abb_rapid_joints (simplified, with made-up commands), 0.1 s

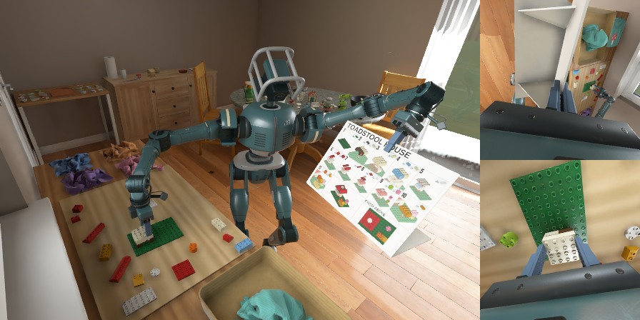R joints 80 76 -84 71 -91 86 58, 441 -574 70, 0 0 -100, 89 45 0, 57. L joints 132 38 -112 49 138 -100 34, 541 279 430, 13 -48 -87, 24 -83 50, 3. Torso joints 298. Base. Camera 1244 -352 828, -85 15 -50, 15 99 3
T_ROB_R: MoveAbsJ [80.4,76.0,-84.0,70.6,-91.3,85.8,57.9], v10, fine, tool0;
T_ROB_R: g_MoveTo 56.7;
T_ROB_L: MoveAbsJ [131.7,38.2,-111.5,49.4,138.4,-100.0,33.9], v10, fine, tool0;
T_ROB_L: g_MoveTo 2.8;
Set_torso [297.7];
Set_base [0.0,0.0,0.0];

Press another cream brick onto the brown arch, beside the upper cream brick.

T_ROB_R: MoveAbsJ [80.2,75.9,-84.2,71.1,-91.7,85.5,58.4], v20, fine, tool0;
T_ROB_R: g_MoveTo 45.7;
T_ROB_L: MoveAbsJ [131.7,38.2,-111.4,49.3,138.5,-100.0,33.9], v10, fine, tool0;
T_ROB_L: g_MoveTo 0.0;
